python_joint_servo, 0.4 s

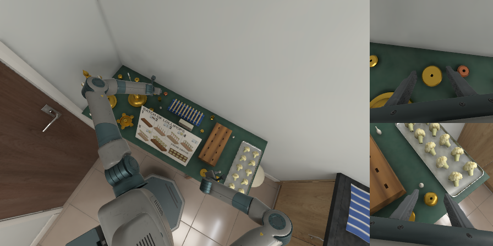R joints 94 4 -130 122 -131 77 -37, 510 -24 73, 49 -10 -87, -20 -98 0, 68. L joints 21 89 -61 91 48 -37 81, 446 787 22, 33 37 -87, 75 -66 1, 78. Torso joints 775. Base. Camera 214 106 1227, 24 25 -94, 87 -49 9
right.servo_j([1.647, 0.067, -2.268, 2.126, -2.288, 1.349, -0.641])
right.gripper.move(0.068)
left.servo_j([0.375, 1.559, -1.067, 1.596, 0.836, -0.649, 1.414])
left.gripper.move(0.078)
torso.move(0.775)
base.move(0.000, 0.000, 0.000)

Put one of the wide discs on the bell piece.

left.servo_j([0.372, 1.549, -1.068, 1.586, 0.826, -0.646, 1.419])
